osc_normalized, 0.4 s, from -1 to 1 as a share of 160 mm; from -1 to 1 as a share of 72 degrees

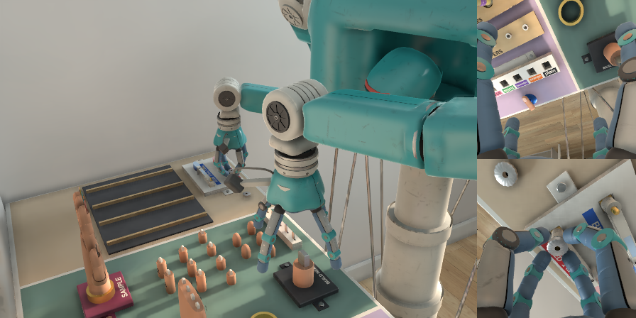R 40 -494 37, 0 1 -100, -17 -99 -1, 22, tips 0 -18 123, 18 0 123, 0 17 123, -17 0 122. L 350 -46 211, 0 0 -100, 0 -100 0, 126, tips 0 73 123, 73 0 123, 0 -73 123, -73 0 123. Base. Camera 817 310 666, -62 -62 -47, -69 72 -4

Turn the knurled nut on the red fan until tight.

[0.004, 0.000, 0.018, 0.001, -0.004, 0.564, 0.62, 0.000, -0.006, 0.000, 0.008, 0.000, 0.001, 0.000, 0.007, 0.000, -0.007, 0.000, 0.000, 0.000, 0.000, 0.000, 0.000, 0.000, 0.000, -1.00, 0.000, 0.000, 0.000, 0.000, 0.000, 0.000, 0.000, 0.000, 0.000, 0.000, 0.000, 0.000, 0.000, 0.000, 0.000]
